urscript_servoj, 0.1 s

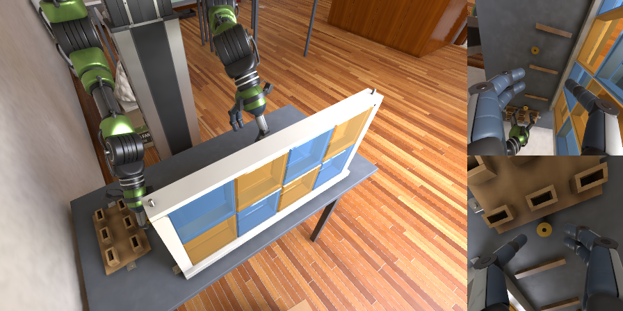R joints 3 -7 72 -23 -31 -154, 420 -275 56, -8 -9 -99, -96 27 5, 58, tips 0 -38 145, 12 37 147, -12 37 147. L joints -25 -5 103 -21 -66 -143, 463 77 247, -3 -3 -100, 99 15 -3, 63, tips 0 41 145, 12 -39 146, -12 -39 146. Torso joints 835. Base. Camera 875 -213 706, -58 34 -74, 53 85 -3
servoj([0.0573, -0.1177, 1.2542, -0.4015, -0.5470, -2.6884]) # right
rq_move(139) # right
set_thumb([0.000, -0.038, 0.145]) # right
set_index([0.012, 0.037, 0.147]) # right
set_middle([-0.012, 0.037, 0.147]) # right
servoj([-0.4336, -0.0828, 1.8017, -0.3633, -1.1559, -2.4925]) # left
rq_move(128) # left
set_thumb([0.000, 0.041, 0.145]) # left
set_index([0.012, -0.039, 0.146]) # left
set_middle([-0.012, -0.039, 0.146]) # left
set_torso([0.835])
set_base([0.000, 0.000, 0.0000])

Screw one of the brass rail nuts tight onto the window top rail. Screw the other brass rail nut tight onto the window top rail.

rq_move(137) # right
set_thumb([0.000, -0.038, 0.146]) # right
servoj([-0.4572, -0.1182, 1.6300, -0.4208, -0.9893, -2.3413]) # left
rq_move(126) # left
set_index([0.012, -0.040, 0.146]) # left
set_middle([-0.012, -0.040, 0.146]) # left
set_base([0.000, 0.000, -0.0004])
